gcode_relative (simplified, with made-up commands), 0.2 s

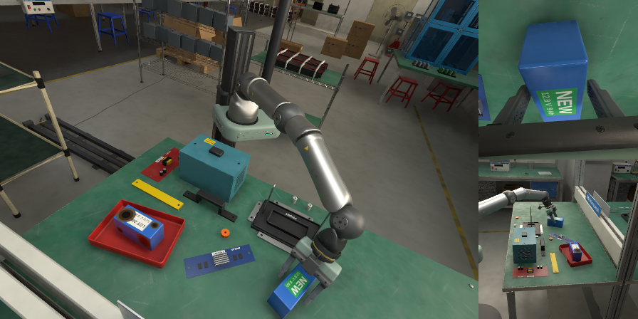R 807 -158 52, 16 -43 -89, 94 35 0, 76. Base. Camera 949 -491 662, -67 39 -63, 37 91 17

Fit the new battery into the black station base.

G91 G1 X0.0 Y0.0 Z0.0 A0.0 B0.0 C0.0 S35.8
